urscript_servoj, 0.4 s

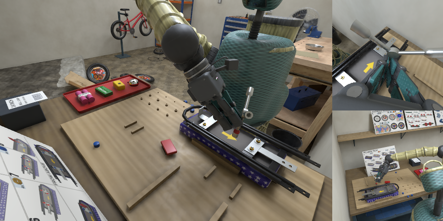R joints 130 12 66 93 -11 -53 113, 612 269 150, -31 60 -73, 89 45 -1, 7. Torso joints 404. Camera 978 428 415, -55 -62 -56, -77 64 5
servoj([2.2610, 0.2079, 1.1441, 1.6215, -0.1886, -0.9303, 1.9750])
rq_move(240)
set_torso([0.404])

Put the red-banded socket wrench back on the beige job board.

servoj([2.3807, 0.1736, 0.9905, 1.5371, -0.2973, -1.1361, 2.0425])
rq_move(255)
set_torso([0.403])
